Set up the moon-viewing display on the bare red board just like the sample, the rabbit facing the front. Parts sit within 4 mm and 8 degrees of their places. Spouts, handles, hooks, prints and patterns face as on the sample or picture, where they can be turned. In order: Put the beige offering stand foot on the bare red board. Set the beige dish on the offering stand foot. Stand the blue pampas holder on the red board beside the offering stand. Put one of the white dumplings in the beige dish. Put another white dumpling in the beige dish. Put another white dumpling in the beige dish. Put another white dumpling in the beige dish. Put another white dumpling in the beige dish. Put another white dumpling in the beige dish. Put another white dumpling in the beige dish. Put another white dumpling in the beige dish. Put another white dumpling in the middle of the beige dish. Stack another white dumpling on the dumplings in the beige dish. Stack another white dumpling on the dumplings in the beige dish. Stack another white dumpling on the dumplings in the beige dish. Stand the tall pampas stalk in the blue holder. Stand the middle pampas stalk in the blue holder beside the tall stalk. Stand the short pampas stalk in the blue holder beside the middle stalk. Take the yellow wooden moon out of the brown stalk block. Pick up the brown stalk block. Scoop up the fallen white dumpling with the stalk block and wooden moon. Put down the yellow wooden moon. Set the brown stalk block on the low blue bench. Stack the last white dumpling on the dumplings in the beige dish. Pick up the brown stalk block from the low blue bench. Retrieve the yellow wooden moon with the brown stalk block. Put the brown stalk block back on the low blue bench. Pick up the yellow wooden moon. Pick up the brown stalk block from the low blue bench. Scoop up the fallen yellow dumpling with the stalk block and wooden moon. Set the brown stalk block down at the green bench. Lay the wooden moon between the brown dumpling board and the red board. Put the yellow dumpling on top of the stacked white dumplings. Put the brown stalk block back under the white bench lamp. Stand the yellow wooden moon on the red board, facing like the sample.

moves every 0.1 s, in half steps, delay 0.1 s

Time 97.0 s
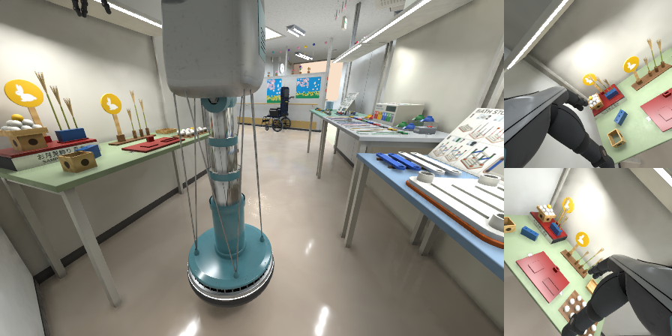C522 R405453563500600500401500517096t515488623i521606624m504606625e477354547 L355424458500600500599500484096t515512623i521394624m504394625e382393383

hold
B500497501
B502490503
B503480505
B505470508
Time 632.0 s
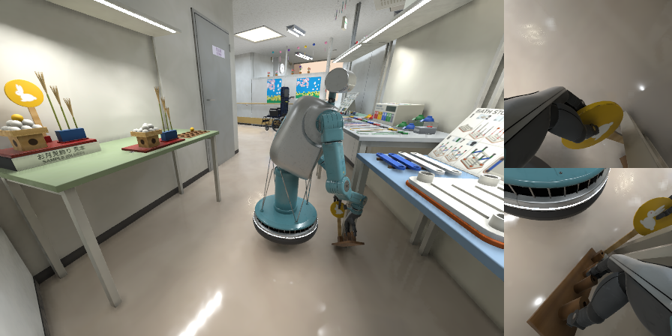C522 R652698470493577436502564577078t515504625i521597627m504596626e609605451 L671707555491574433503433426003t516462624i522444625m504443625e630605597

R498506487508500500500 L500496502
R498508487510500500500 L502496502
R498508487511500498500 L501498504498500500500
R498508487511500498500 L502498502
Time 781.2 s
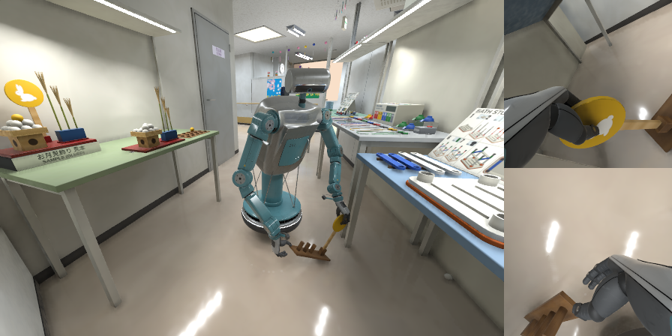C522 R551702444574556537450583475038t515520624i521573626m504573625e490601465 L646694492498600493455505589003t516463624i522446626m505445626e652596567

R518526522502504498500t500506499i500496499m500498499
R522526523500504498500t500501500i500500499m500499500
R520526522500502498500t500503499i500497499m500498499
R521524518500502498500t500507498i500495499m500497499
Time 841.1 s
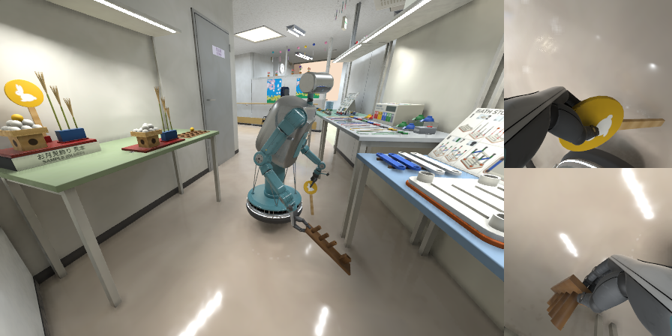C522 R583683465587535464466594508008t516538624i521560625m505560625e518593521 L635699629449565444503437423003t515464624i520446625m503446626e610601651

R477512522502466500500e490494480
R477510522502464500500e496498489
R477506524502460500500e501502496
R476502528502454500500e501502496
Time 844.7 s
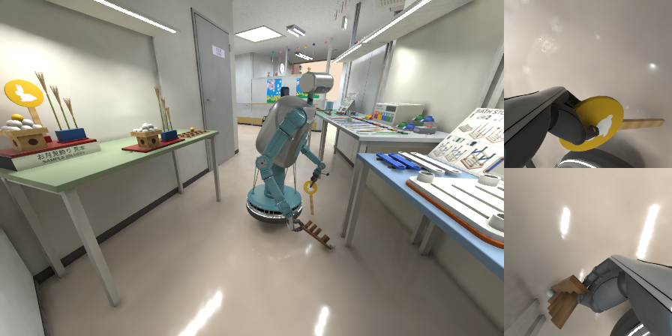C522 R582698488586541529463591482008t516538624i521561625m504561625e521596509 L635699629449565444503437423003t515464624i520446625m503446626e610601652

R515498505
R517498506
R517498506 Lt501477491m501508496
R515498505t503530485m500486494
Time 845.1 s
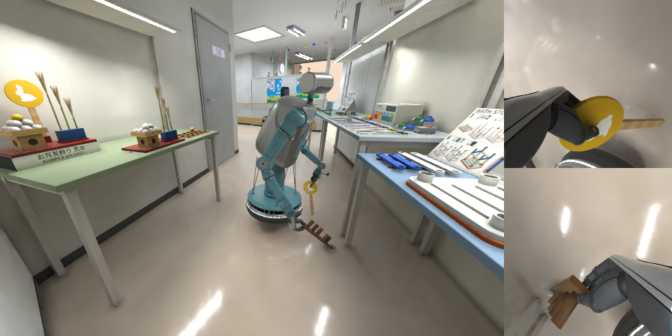C522 R585698489586541529463591482008t516538624i521561625m504561625e522596509 L635699629449565444503437423003t515464624i520446625m503446626e610601652

R515496505
R515496505
R515498505
R515498505
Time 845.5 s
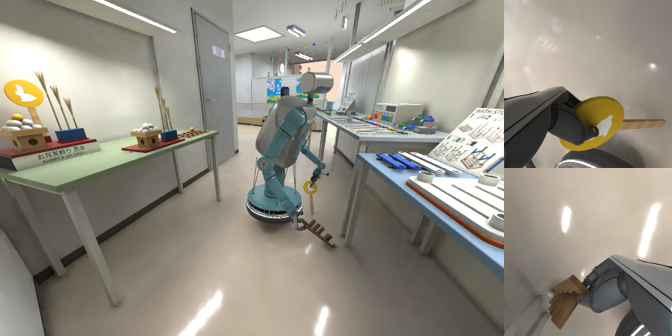C522 R588698490586541529463591482008t516538624i521561625m503560625e523597510 L635699629449565444503437423003t515464624i520446625m504446626e610601652

R513498505e501502494
R509498504e498500487
R508498502e498498487
R508498502e501500494
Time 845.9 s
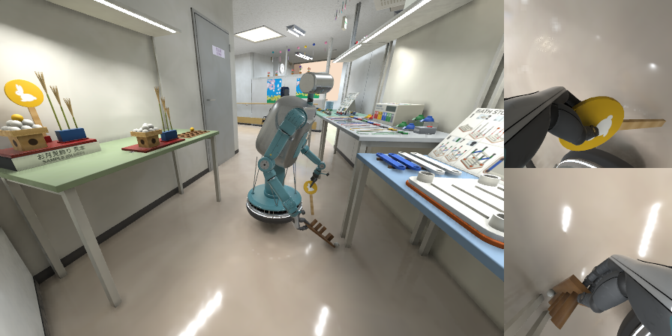C522 R591698491586542529462591482008t516538624i521561625m503560625e524598509 L635699629449565444503437423003t515464624i520446625m504446626e610601652

R506498501e500500498
R504498503
R504496501
hold
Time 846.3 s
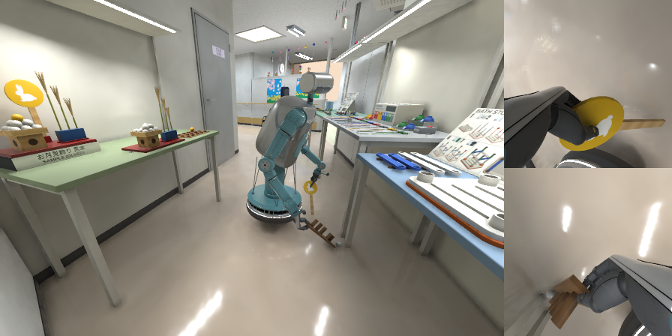C522 R592698491586541529463591482008t516538624i521561625m503560625e524598509 L635699629449565444503437423003t515464624i520446625m504446626e610601652

R502498500
hold
hold
hold
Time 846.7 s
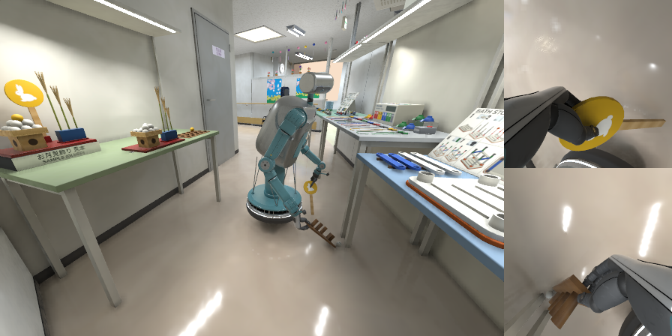C522 R592698491586541529463591481008t516538624i521561625m503560625e524598509 L635699629449565444503437423003t515464624i520446625m504446626e610601652

hold
R500496502
hold
hold
hold
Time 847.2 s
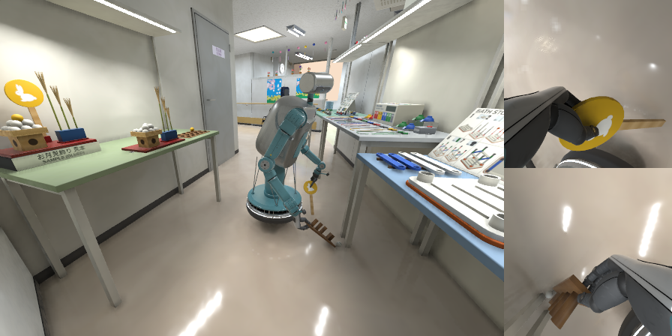C522 R592698491586541529463591481008t516538624i521561625m503560625e524598509 L635699629449565444503437423003t515464624i520446625m504446626e610601652

R502498511499502496500
R506498520497506495500e497498514
R509498526496508497500e496498518
R511498525496508497500t502530485m501487494e498500518
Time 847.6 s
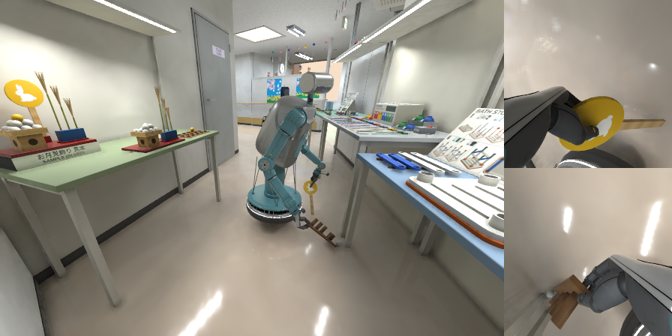C522 R593698494587541526463591481008t516538624i521561625m503560625e524598511 L635699629449565444503437423003t515464624i520446625m504446626e610601652

R513498517e500500508
R513498509e503500496
R512498502e502502490
R510498502e500502490
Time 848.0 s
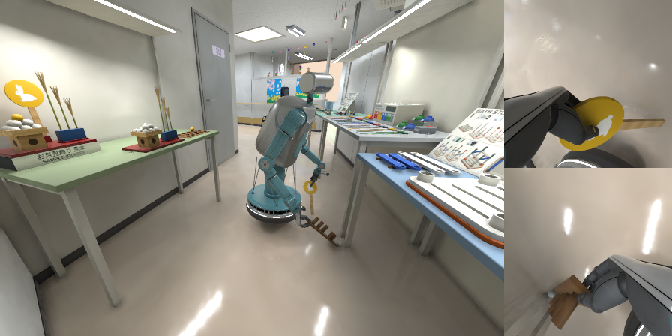C522 R595698497588541523463591481008t516538624i521561625m503560625e524598513 L635699629449565444503437423003t515464624i520446625m504446626e610600652

R512496502e500500490
R512496502e500500490
R510498502e500500488
R509498504e500500490
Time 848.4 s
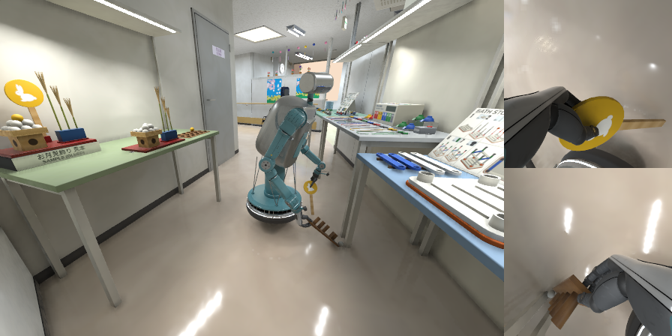C522 R597698497588541523463591481008t516538624i521561625m503560625e525598512 L635699629449565444503437423003t515464624i520446625m504446626e610601652

R509496504e501500494
R510498502e503502496
R510498502e502502498
R507498504e502502500
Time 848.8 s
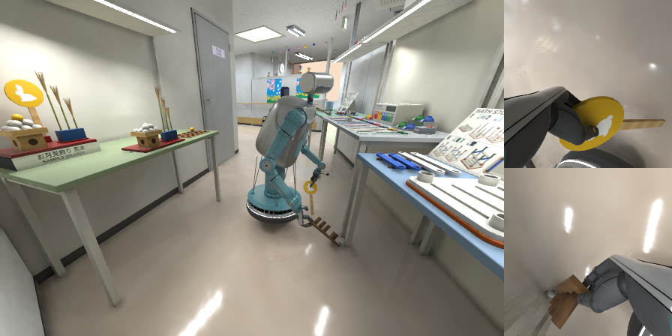C522 R599698498588541523463591481008t516538624i521561625m503560625e526599512 L635699629449565444503437423003t515464624i520446625m504446626e610601652

R505496503e502500500
R506498501e500500498
R506498501t501529486i499484494e501500496
R506498501e501500496
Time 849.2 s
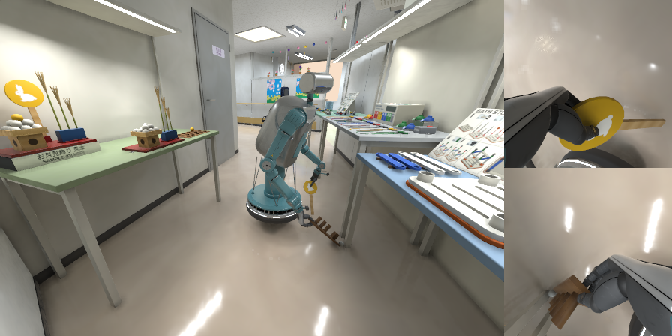C522 R601698498588541523463591480008t516538624i521561625m503560625e527599512 L635699629449565444503437423003t515464624i520446625m504446626e610601652

R506496501e500500498
R504498501e500500498
R504498501e500500498
R504498501e499500496
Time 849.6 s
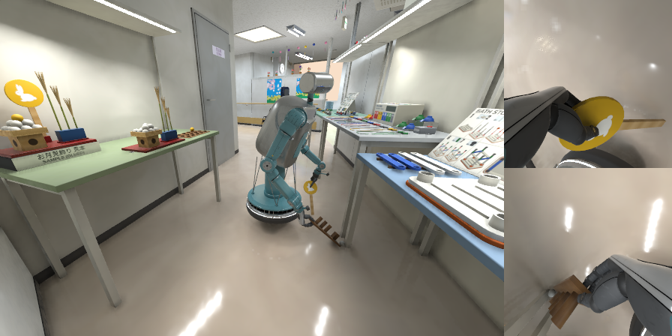C522 R601698498588541523463591481008t515537624i520561625m503560625e527599513 L635699629449565444503437423003t515464624i520446625m504446626e610601651

Re499500496
R502498500
R502496500
hold
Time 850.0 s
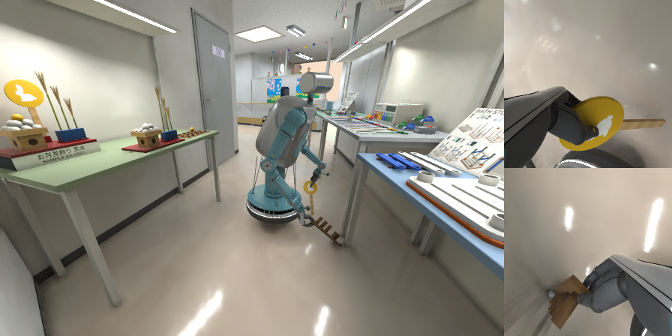C522 R602698498588541523463591481008t515537624i520561625m503560625e528599513 L635699629449565444503437423003t515464624i520446625m504446626e610601652

hold
hold
R496496499
R490494498
R484486497
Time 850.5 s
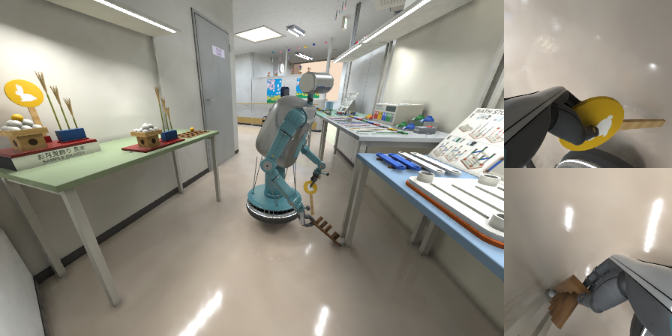C522 R602697498588541523463591481008t515537624i520561625m503560625e527599513 L635699629449565444503437423003t515464624i520446625m504446626e610601651

R483474494
R485460495
R489452496
R489448496
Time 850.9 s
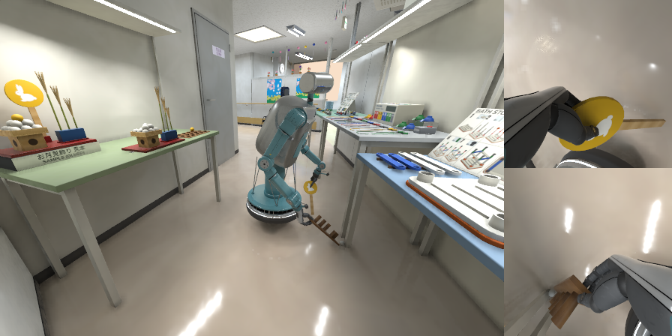C522 R598693497588542523462591481008t515537624i520561625m503560625e522596514 L635699629449565444503437423003t515464624i520446625m504446626e610601651

R489448496 Lt503477491i500515493
R491454496e469478502
R493464496e475482493
R496480499e484488489
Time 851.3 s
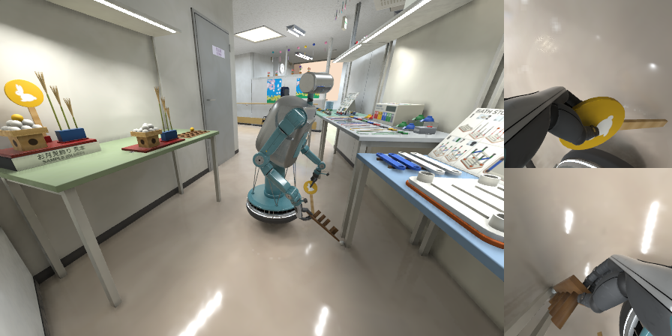C522 R596682496588542523462591480008t515537624i520561625m503560625e516592517 L635699629449565444503437423003t515464624i522446625m504446626e610601652

Re492494490
hold
hold
B500499500
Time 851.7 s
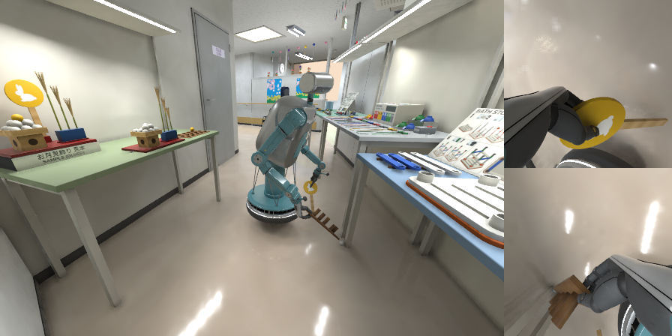C522 R595680496588541523463591481008t515537624i520561625m503560625e514590516 L635699629449565444503437423003t515464624i523447625m504446626e610601652

B500492499
B501479497
Rt500529486 B501465495
B501453493
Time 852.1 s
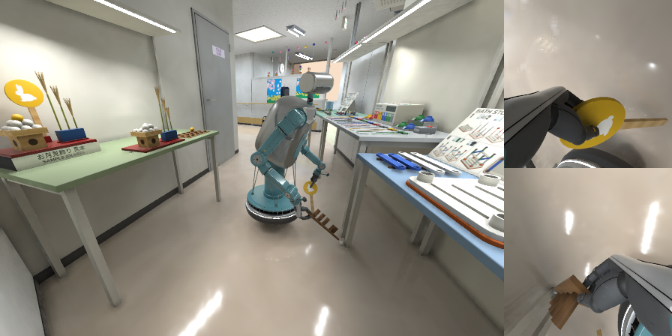C522 R593680493588541523462591481008t515537624i520561625m503560625e512590512 L634700625449565444503437423003t515464624i523447625m504446626e608601648

B501446492
B501442491
B501443491
B501448492
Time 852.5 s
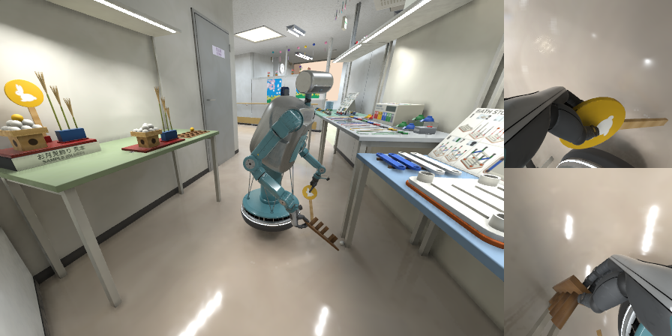C522 R582680470589541521462591482008t515537624i520561625m503560625e501590492 L626699602447565446501437423003t515464624i523447625m504446626e601601625

Lt503476491i497515493 B501456494
B501468496
B501483497
hold
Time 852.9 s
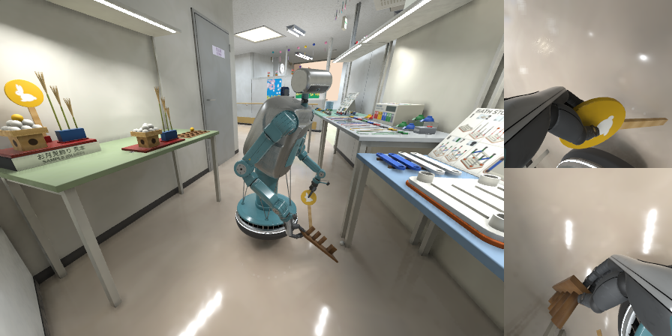C522 R572680451589541519462591482008t515537624i520561625m503560625e491590475 L618699583446566447500437422003t516464625i523447625m504446626e593601606

hold
L500500500
hold
hold
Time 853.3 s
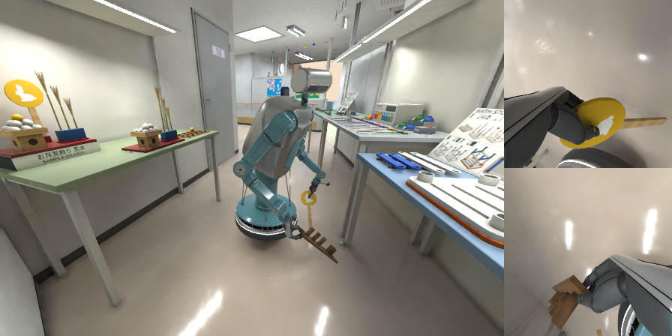C522 R571680451589541519462591482008t515537624i520561625m503560625e491590474 L618699582446565447499437423003t516465625i523447625m504446626e593601605

R500498500500498498500
R498498500500494498500
R498498502500486498500
R498498502500480498500
